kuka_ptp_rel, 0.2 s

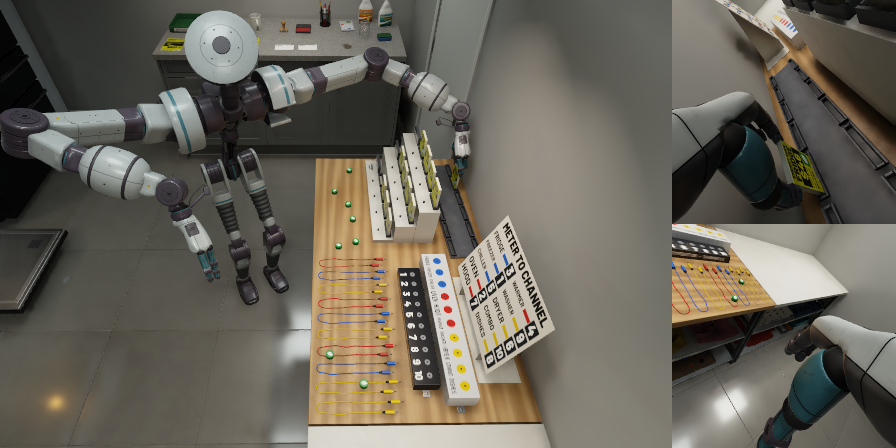R joints -4 115 22 135 64 -52 72, 579 -308 1097, 0 0 -100, 100 0 0, 119, tips 21 -14 152, 30 130 154, 6 130 155. L joints 85 96 -82 68 136 -50 -77, 512 882 962, 8 12 -99, -88 47 -2, 44, tips 22 -14 153, 21 -103 154, 9 -54 86. Torso joints 485. Base. Camera 1521 -386 2194, -58 35 -73, 51 86 1

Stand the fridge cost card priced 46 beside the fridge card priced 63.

L: GRIP(28.5)
L: SET_middle({middle_x 0.0, middle_y -0.1, middle_z -1.9})
